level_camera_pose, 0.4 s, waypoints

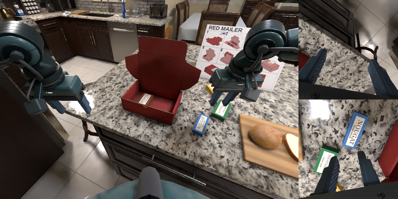R 233 289 309, 0 98 17, -100 0 1, 32. L -230 284 270, 0 98 18, -100 0 0, 71. Base. Head 0 42. Camera 1349, 0 67 74, 100 0 0
R558572327500598517400500501032 L443571318500598518400500500071 B500500500 E500500

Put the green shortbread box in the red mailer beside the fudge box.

R564577332504599516403500524058
